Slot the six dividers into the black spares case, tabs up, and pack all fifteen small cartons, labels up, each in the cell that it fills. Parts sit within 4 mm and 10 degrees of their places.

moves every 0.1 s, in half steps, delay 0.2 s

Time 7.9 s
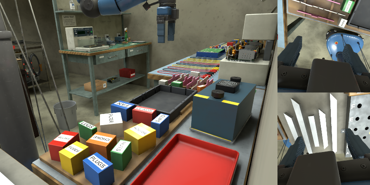C519 R433519275500600500450500413094e390473341 L529519465500600500450500413094e452481472

hold
R498500520 L485500491
R494500553 L465500478
R491500580 L446500464
R488498594 L431500455
R487498603 L425504451
R488500605 L425510451
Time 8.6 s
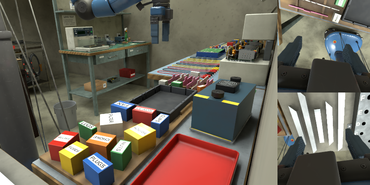C519 R432519290500600500450500413094e385480352 L518519457500600500450500413094e443484471

R490506604 L425512451
R489514602 L427510451
R489516602 L436508458
R489514602 L449506467
R490510593 L467504479
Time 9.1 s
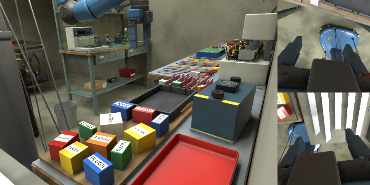C519 R429521319500600499450499413094e373487372 L498522444500600500450500413094e427487472

R492506577 L486500493
R497502549 L497500499
R499500518
hold
hold
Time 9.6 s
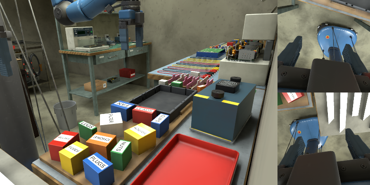C519 R427522336500600499450500413094e365488381 L494522442500600500450500413094e424488472

R500500500
B502503500
B507511499
B515522498
R508500503 B522532496
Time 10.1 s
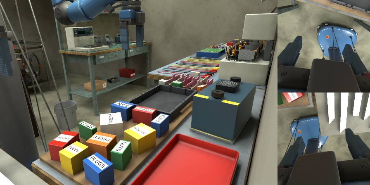C519 R428522337501600500450500413094e367488382 L495522442500600500450500413094e426488473

B528541496
B532547496
B534550495
B534550494
B533549495
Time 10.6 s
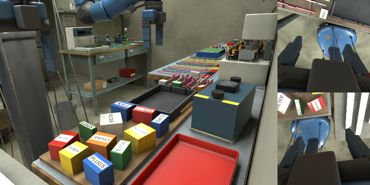C519 R452522348500600500449500414094e391488394 L521522453500600500449500414094e452488484

B530544496
B526538496
B521530496
B515522498
B507511499
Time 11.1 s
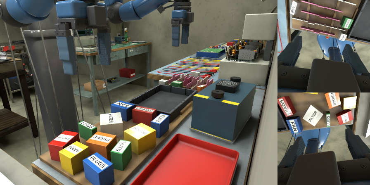C519 R476522359500600500447500415094e415488405 L547522462499600500447500415094e478488495

hold
hold
hold
hold
hold
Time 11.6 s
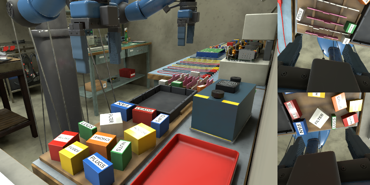C519 R478522360500600500447500415094e418488407 L549522463500600500447500415094e481488496

hold
hold
hold
hold
R494504496500498500470 L496500500500496500460
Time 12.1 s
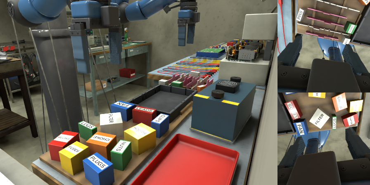C519 R479522360500600500447500415094e418488407 L550522463500600500447500415094e481488496

R480522483500492500500 L499510503500480500460
R464544466500486500500 L501520508500462500460
R452560453500482500500 L502526510500448500500
R443568448500480500500 L500530511500440500500
R441574447500480500500 L498532512500438500460
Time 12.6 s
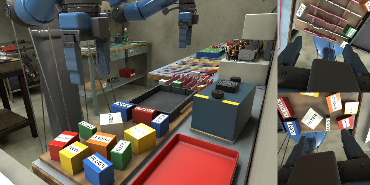C519 R473529355500600500454500411069e416488408 L549525464500600500465500406089e480488497

R446576449498480501500 L498532512500438500460
R459570461498486501500 L498532510499438498468
R473558472498492501500 L500532511499436498500
R486532487497496499500 L501532513500436500500
L501534513500438500500
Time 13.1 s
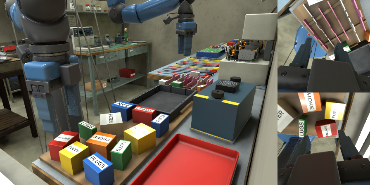C519 R459550342500600501469501405064e416488409 L549535467500600500530500405040e476488499

R500500500 L498540512500438500500
L498546512500438500500
L498552512500448500500
L499552509500462500500
L500532504500478500500
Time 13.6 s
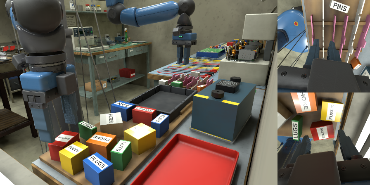C519 R458552341500600500469500405064e416488409 L549546470500600500574500433021e475488499

hold
L500500500
hold
L500502500
L503518501499502498500
L503536503
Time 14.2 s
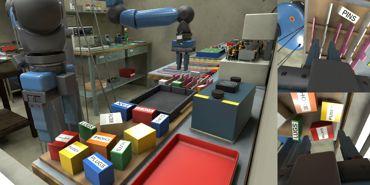C519 R458552341500600500469500405064e416488409 L549551471499600500583500444021e474488500

L501542502500502500500
L503536501
L502524499
L500512500
hold
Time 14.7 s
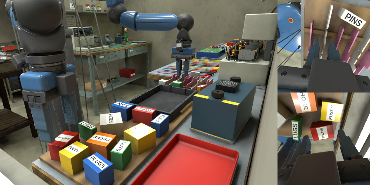C519 R458552341500600500469500405064e416488409 L549561472500600500582500443021e476488499

hold
L498500501500500500478
hold
hold
hold
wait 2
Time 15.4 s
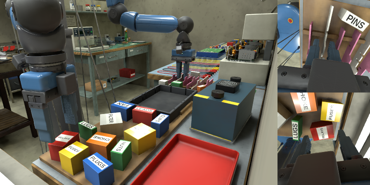C519 R458552341500600500469500405064e416488409 L549562472500600499582500443021e476488499

hold
hold
L500494500
L500468500
L498442496
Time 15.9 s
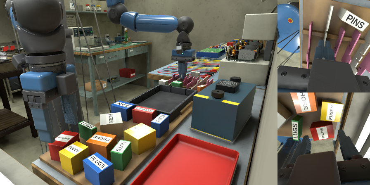C519 R458552341500600500469500405064e416488409 L549562472500600499582500443002e476488499

L493432479
L488438455
L481464430
L477488410
L476500402
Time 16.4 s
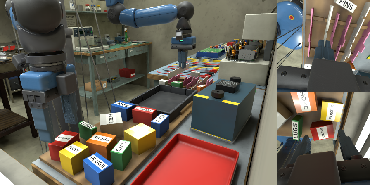C519 R458552341500600500469500405064e416488409 L547547465500600500582499443002e475488499

L473502401
L473500401
L473500401
L474502403
L474502403
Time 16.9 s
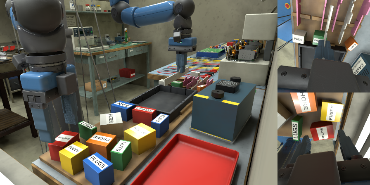C519 R458552341500600500469500405064e416488409 L540547438500600500582500443002e481488493

L473502401
L475504406
L483520434
L491534463
L496526486
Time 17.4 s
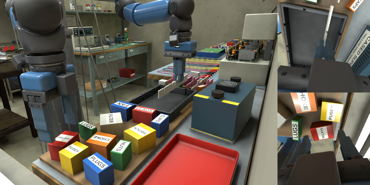C519 R458552341500600500469500405064e416488409 L533548412500600500582500443002e488484479

hold
L498500501
L498498501500498500500
hold
hold
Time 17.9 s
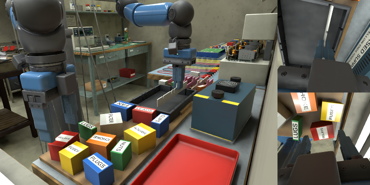C519 R458552341500600500469500405064e416488409 L532552409500600500582500443002e489483475

L501508502
L501514502
L501516502500502500500
L501518502
L500520500
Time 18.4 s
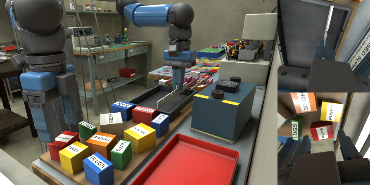C519 R458552341500600500469500405064e416488409 L532555409500600500582500443002e489483475

L500524500
L500522500
L500516500
L500508500
hold
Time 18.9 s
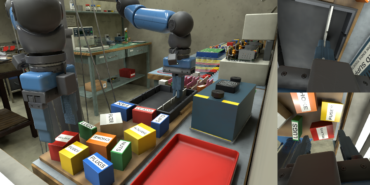C519 R458552341500600500469500405064e416488409 L532560409500600500582500443002e490483474

hold
L500502500500500500510
L500502500500500500508
hold
hold
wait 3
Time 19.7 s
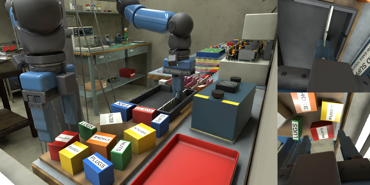C519 R458552341500600500469500405064e416488409 L532561409500600500582500443004e490483474

hold
L498482501
L498456501
L508444509
L523446529
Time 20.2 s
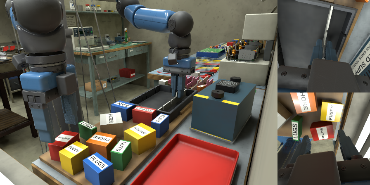C519 R458552341500600500469500405064e416488409 L532557409500600500582500443010e489483475

L540464553500500500512
L553488569
L559504577
L560508579
L561508576
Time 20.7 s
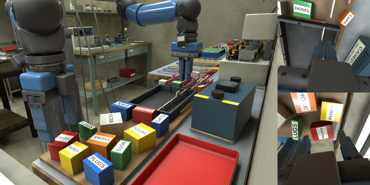C519 R458552341500600500469500405064e416488409 L542549421500600499582500443010e489485481

L561508576502498499500
L553506569
L543504556
L529504538
L512502517
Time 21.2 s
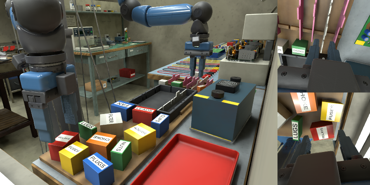C519 R458552341500600500469500405064e416488409 L558551442500600500583500444022e492485487

hold
hold
L499518498
L498536501
L500542500
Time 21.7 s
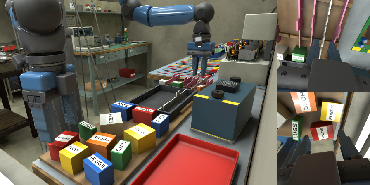C519 R458552341500600500469500405064e416488409 L560553445500600500583500444022e493485487

L500538500
L500524500
L500512500500502500478
hold
hold
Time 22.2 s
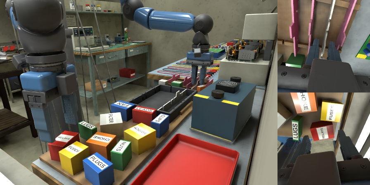C519 R458552341500600500469500405064e416488409 L560561445500600500582500443022e494485487

hold
L500500500
hold
L500494500
L500468500
L497442499500502500500
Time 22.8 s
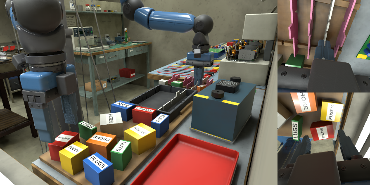C519 R458552341500600500469500405064e416488409 L560561445500600500582500443002e494485487

L487432499500516500500
L471438499500534500500
L460464498500548500500
L453490496501558502500
L450500495501564502500
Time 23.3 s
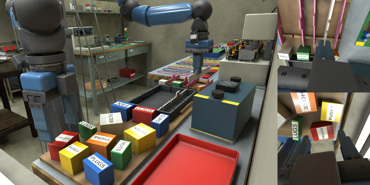C519 R458552341500600500469500405064e416488409 L556547444501600500571499430002e488486490

L450500495500564500500
L450502495500562500500
L450502495500562500500
L450500495501562502500
L451500497501562502500
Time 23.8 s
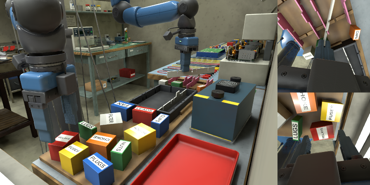C519 R458552341500600500469500405064e416488409 L542547443500600500519500402002e480488495

L454500494500564500500
L457500492500562500500
L462500488500562500500
L469500483498562501500
L474500479501562502500
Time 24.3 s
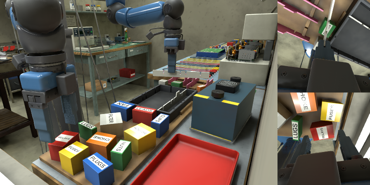C519 R458552341500600500469500405064e416488409 L530547442500600500460500408002e474488499

L479500476501562502500
L485500474500564500500
L487500471500562500500
L489500470500562500500
L491500469498562501500
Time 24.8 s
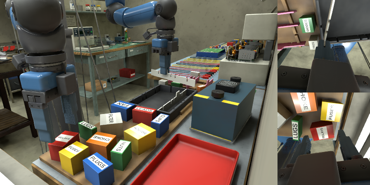C519 R458552341500600500469500405064e416488409 L524547436500600500418500443002e474488498

L492500466498562501500
L494500466500562500500
L495500467500564500500
L495500467500562500500
L492500466500562500500
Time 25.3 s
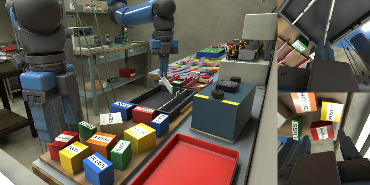C519 R458552341500600500469500405064e416488409 L521547426500600500400500505002e478488492

L493502468500560500500
L494520476500546500500
L498536486500528500500
L499526494498514501500
hold
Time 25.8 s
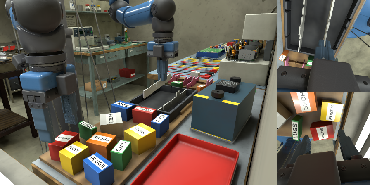C519 R458552341500600500469500405064e416488409 L520549418500600501414500551002e480487487

hold
hold
hold
L498506501
L498512501
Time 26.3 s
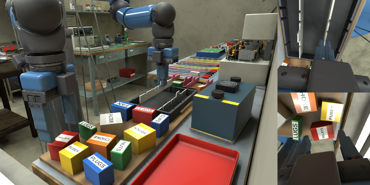C519 R458552341500600500469500405064e416488409 L520552418500600500418500557002e480487487

L498516501
L500518500
L500522500
L501524502
L500520500
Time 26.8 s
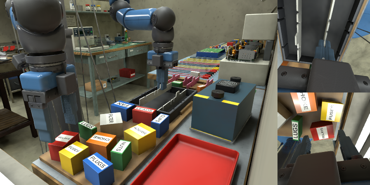C519 R458552341500600500469500405064e416488409 L520556418499600500418500557002e481487487

L500516500
L500510500
hold
hold
hold
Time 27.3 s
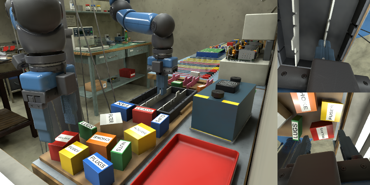C519 R458552341500600500469500405064e416488409 L520560418500600500417500556002e481487486

L500502500500500500510
L500502500500500500508
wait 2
L500494500
L500468500
L502442506500500500512
